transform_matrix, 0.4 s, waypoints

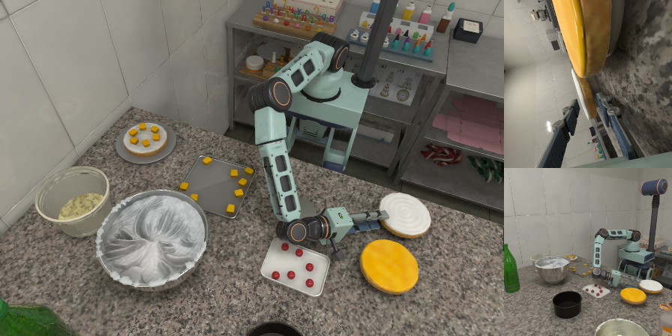R 436 295 914, -61 76 -24, 14 -19 -97, 40. Base. Camera 1096 137 1784, -61 -22 -76, -37 93 3
matrix: 0.782 0.140 -0.608 0.436 0.623 -0.192 0.758 0.295 -0.011 -0.971 -0.237 0.914; gripper: 0.040
base: 0.000 0.000 0.000

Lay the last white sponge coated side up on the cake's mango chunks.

matrix: 0.782 0.142 -0.607 0.415 0.623 -0.193 0.758 0.322 -0.010 -0.971 -0.239 0.911
